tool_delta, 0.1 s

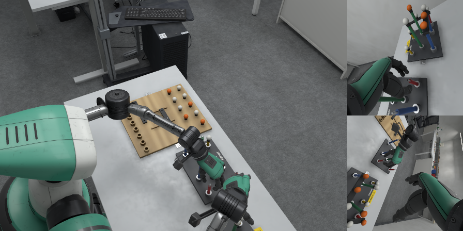R 204 883 396, 54 84 -4, -15 13 98, 96, tips 15 -12 123, 21 106 124, 4 106 125, -13 107 122, -28 104 102. L 142 1110 574, 3 100 -2, -83 3 55, 32, tips 15 -23 124, 23 -70 125, 7 -71 125, -10 -40 65, -21 -40 59. Base. Camera 1211, 0 78 63, 100 -1 0

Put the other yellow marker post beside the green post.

R500500500 L499501454500500500500t500500500m500499500r500500500l500501501 B500500500
